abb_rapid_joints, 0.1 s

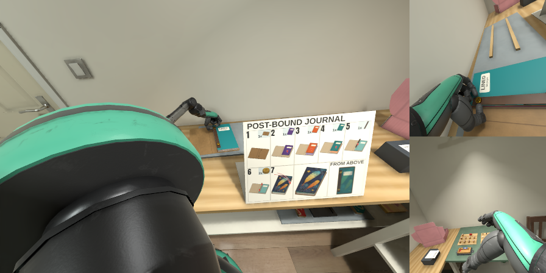R joints 84 118 -32 118 101 -60 72, 380 -427 568, 67 43 -60, 67 -71 24, 96, tips 15 -12 123, 21 106 124, 4 106 125, -13 107 122, -28 104 102. L joints 5 56 19 65 82 -60 -39, 448 614 27, 6 -14 -99, -100 3 -7, 10, tips 18 -29 107, 18 -65 108, 6 -43 74, -10 -41 65, -21 -39 58. Torso joints 269. Base. Head 58 38. Camera 88 73 532, 36 67 -65, 84 -53 -8
T_ROB_R: MoveAbsJ [84.0,117.7,-32.0,118.4,101.3,-59.5,72.3], vmax, fine, tool0;
T_ROB_R: g_MoveTo 96.0;
T_ROB_R: Set_thumb [14.9,-12.0,123.1];
T_ROB_R: Set_index [21.1,105.6,124.2];
T_ROB_R: Set_middle [3.9,106.3,125.3];
T_ROB_R: Set_ring [-12.5,106.7,121.6];
T_ROB_R: Set_little [-28.1,104.4,102.2];
T_ROB_L: MoveAbsJ [5.1,55.6,19.2,64.6,82.4,-60.5,-39.1], vmax, fine, tool0;
T_ROB_L: g_MoveTo 9.9;
T_ROB_L: Set_thumb [17.5,-29.0,106.6];
T_ROB_L: Set_index [17.8,-64.5,108.3];
T_ROB_L: Set_middle [5.8,-43.4,73.5];
T_ROB_L: Set_ring [-10.2,-41.3,64.9];
T_ROB_L: Set_little [-21.1,-38.8,58.3];
Set_torso [269.2];
Set_base [0.0,0.0,0.0];
Set_head [57.9,38.0];

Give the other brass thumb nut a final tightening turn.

T_ROB_R: MoveAbsJ [83.9,117.7,-32.1,118.5,101.2,-59.4,72.4], vmax, fine, tool0;
T_ROB_L: MoveAbsJ [-4.6,50.6,26.2,79.0,62.0,-52.8,-6.5], vmax, fine, tool0;
T_ROB_L: g_MoveTo 10.0;
T_ROB_L: Set_thumb [17.5,-28.5,106.3];
T_ROB_L: Set_index [18.4,-64.8,108.3];
T_ROB_L: Set_middle [5.7,-43.6,73.8];
T_ROB_L: Set_ring [-10.3,-40.2,65.4];
T_ROB_L: Set_little [-21.1,-38.8,59.3];
Set_base [0.1,0.0,0.0];
Set_head [57.8,37.9];
